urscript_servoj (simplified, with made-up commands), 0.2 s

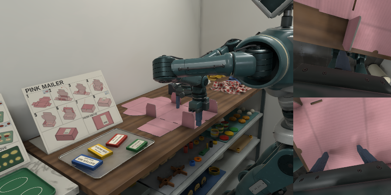R joints 84 16 -107 78 92 -65 -27, 498 -32 810, 0 10 -99, 100 -2 0, 90. L joints 87 36 -114 123 74 -70 90, 329 116 817, 0 0 -100, 0 -100 0, 0. Torso joints 378. Base. Camera -240 1124 1340, 63 -71 -32, -76 -65 -4
right: servoj([1.4716, 0.2787, -1.8701, 1.3562, 1.5992, -1.1408, -0.4779])
right: rq_move(46)
left: servoj([1.5261, 0.6225, -1.9933, 2.1402, 1.2885, -1.2203, 1.5761])
left: rq_move(255)
set_torso([0.378])
set_base([0.000, 0.000, 0.0000])

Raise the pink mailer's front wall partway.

right: servoj([1.4538, 0.2701, -1.8742, 1.3399, 1.5892, -1.1291, -0.4805])
left: servoj([1.5253, 0.6292, -1.9951, 2.1359, 1.2881, -1.2172, 1.5658])
left: rq_move(253)
